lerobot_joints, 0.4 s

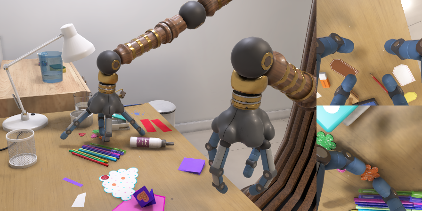R joints 8 57 -67 33 50 -69 -63, 866 -135 8, 9 -1 -100, 4 100 0, 23, tips 0 -21 162, 147 0 157, 0 22 162, -141 0 162. L joints 20 25 -5 91 3 -115 6, 677 411 130, 0 -1 -100, -94 -35 1, 74, tips 0 47 179, 47 0 179, 0 -47 179, -47 0 179. Torso joints 438. Camera 1097 954 547, -35 -87 -35, -93 37 3
{"right_j1.pos": 8.3, "right_j2.pos": 56.5, "right_j3.pos": -66.6, "right_j4.pos": 33.3, "right_j5.pos": 50.3, "right_j6.pos": -68.8, "right_j7.pos": -63.4, "right_grip.pos": 12, "right_thumb_x.pos": 0.0, "right_thumb_y.pos": -21.4, "right_thumb_z.pos": 162.2, "right_index_x.pos": 146.7, "right_index_y.pos": -0.2, "right_index_z.pos": 156.8, "right_middle_x.pos": 0.0, "right_middle_y.pos": 21.6, "right_middle_z.pos": 162.1, "right_ring_x.pos": -141.1, "right_ring_y.pos": 0.0, "right_ring_z.pos": 161.7, "left_j1.pos": 19.9, "left_j2.pos": 24.9, "left_j3.pos": -5.0, "left_j4.pos": 90.6, "left_j5.pos": 2.8, "left_j6.pos": -115.3, "left_j7.pos": 6.3, "left_grip.pos": 38, "left_thumb_x.pos": 0.0, "left_thumb_y.pos": 46.6, "left_thumb_z.pos": 178.8, "left_index_x.pos": 46.8, "left_index_y.pos": 0.1, "left_index_z.pos": 178.8, "left_middle_x.pos": 0.0, "left_middle_y.pos": -46.8, "left_middle_z.pos": 178.8, "left_ring_x.pos": -46.9, "left_ring_y.pos": 0.1, "left_ring_z.pos": 179.0, "t1.pos": 438.0}

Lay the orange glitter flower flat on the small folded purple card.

{"right_j1.pos": 16.6, "right_j2.pos": 56.9, "right_j3.pos": -70.9, "right_j4.pos": 52.0, "right_j5.pos": 49.1, "right_j6.pos": -77.5, "right_j7.pos": -54.8, "right_grip.pos": 12, "right_thumb_x.pos": 0.0, "right_thumb_y.pos": -21.7, "right_thumb_z.pos": 161.9, "right_index_x.pos": 142.6, "right_index_y.pos": -0.2, "right_index_z.pos": 160.8, "right_middle_x.pos": 0.0, "right_middle_y.pos": 21.2, "right_middle_z.pos": 161.9, "right_ring_x.pos": -140.9, "right_ring_y.pos": 0.0, "right_ring_z.pos": 161.8, "left_j1.pos": 19.9, "left_j2.pos": 24.8, "left_j3.pos": -5.0, "left_j4.pos": 90.7, "left_j5.pos": 2.8, "left_j6.pos": -115.4, "left_j7.pos": 6.2, "left_grip.pos": 38, "left_thumb_x.pos": 0.0, "left_thumb_y.pos": 46.7, "left_thumb_z.pos": 178.8, "left_index_x.pos": 46.6, "left_index_y.pos": 0.0, "left_index_z.pos": 179.3, "left_middle_x.pos": 0.0, "left_middle_y.pos": -46.7, "left_middle_z.pos": 179.3, "left_ring_x.pos": -46.3, "left_ring_y.pos": 0.0, "left_ring_z.pos": 179.2, "t1.pos": 438.3}
